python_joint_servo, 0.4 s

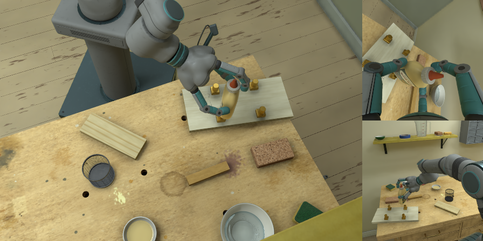R joints 43 -27 55 82 60 42 -22, 539 -312 200, 82 2 -57, 31 -85 42, 76, tips 0 -55 179, 29 17 174, -48 28 179. Camera 492 -785 1003, -8 40 -91, 97 25 2
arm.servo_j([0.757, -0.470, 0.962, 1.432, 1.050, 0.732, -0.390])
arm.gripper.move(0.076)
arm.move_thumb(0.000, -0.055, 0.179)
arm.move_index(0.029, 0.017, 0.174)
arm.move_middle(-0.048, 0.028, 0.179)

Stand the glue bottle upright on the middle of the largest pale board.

arm.servo_j([0.665, -0.444, 0.972, 1.409, 1.079, 0.774, -0.447])
arm.gripper.move(0.061)
arm.move_thumb(0.000, -0.038, 0.175)
arm.move_index(0.028, 0.018, 0.175)
arm.move_middle(-0.032, 0.007, 0.173)
